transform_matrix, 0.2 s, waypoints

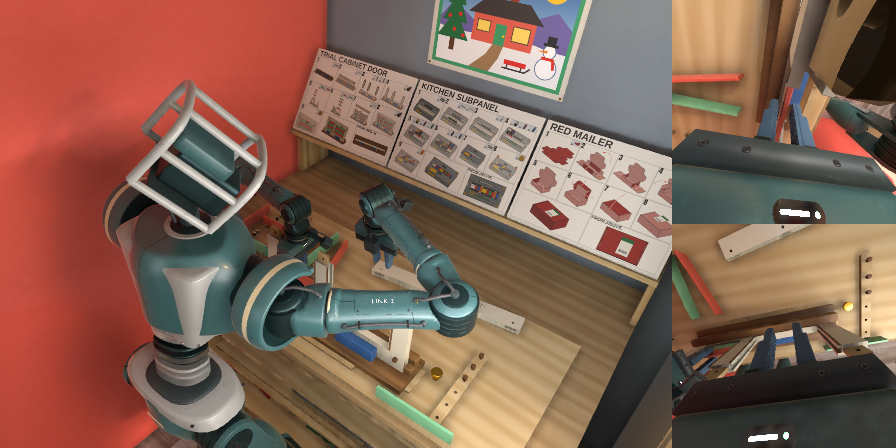R 401 -218 286, 24 0 -97, 3 -100 1, 24. L 342 4 161, 4 0 -100, -100 -1 -4, 18. Base. Camera -459 -743 1154, 63 49 -61, 63 -77 3
right matrix: 0.970 0.032 0.242 0.401 0.034 -0.999 -0.003 -0.218 0.242 0.011 -0.970 0.286; gripper: 0.024
left matrix: 0.008 -0.999 0.044 0.342 -1.000 -0.008 0.002 0.004 -0.002 -0.044 -0.999 0.161; gripper: 0.018
base: 0.000 0.000 0.000

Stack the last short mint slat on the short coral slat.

right matrix: 0.969 0.032 0.245 0.402 0.034 -0.999 -0.002 -0.218 0.244 0.010 -0.970 0.287
left matrix: 0.004 -0.999 0.043 0.341 -1.000 -0.004 -0.003 0.004 0.004 -0.043 -0.999 0.202
